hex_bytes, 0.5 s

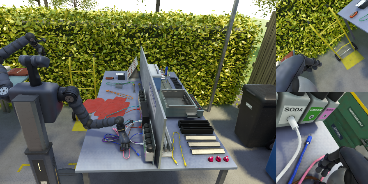R -58 1040 1081, -6 100 2, 51 5 -86, 14, tips 15 32 124, 24 61 125, 6 61 125, -10 40 66, -22 39 60. L -867 492 1628, 0 100 0, 6 0 -100, 96, tips 15 12 123, 21 -106 124, 4 -106 125, -13 -107 122, -28 -104 102. Base. Camera 1081, 2 45 89, 100 -4 0

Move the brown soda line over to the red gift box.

8318128FB8257CF70CDB3800800800800800800800800800800800800800800800800800800800800800000800800800800800800800800800800800800800800800800800800
